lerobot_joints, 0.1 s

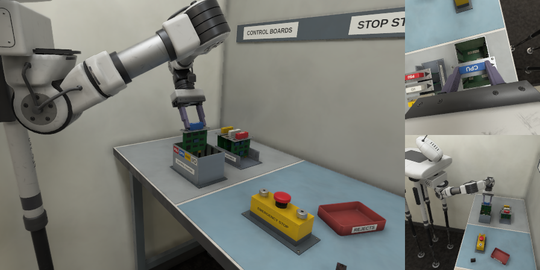R joints 9 118 -100 108 107 -103 165, 612 224 176, 15 -49 -86, -95 -31 1, 55. Torso joints 665. Base. Camera 383 -584 399, 29 91 -30, 96 -29 3
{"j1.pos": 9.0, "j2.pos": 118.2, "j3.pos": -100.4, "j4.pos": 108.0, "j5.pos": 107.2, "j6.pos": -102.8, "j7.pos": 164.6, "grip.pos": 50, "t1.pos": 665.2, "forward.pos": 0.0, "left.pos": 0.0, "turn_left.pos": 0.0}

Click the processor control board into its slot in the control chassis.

{"j1.pos": 8.2, "j2.pos": 117.4, "j3.pos": -102.6, "j4.pos": 108.5, "j5.pos": 106.2, "j6.pos": -101.0, "j7.pos": 165.5, "grip.pos": 41, "t1.pos": 663.7, "forward.pos": 0.0, "left.pos": 0.0, "turn_left.pos": 0.0}
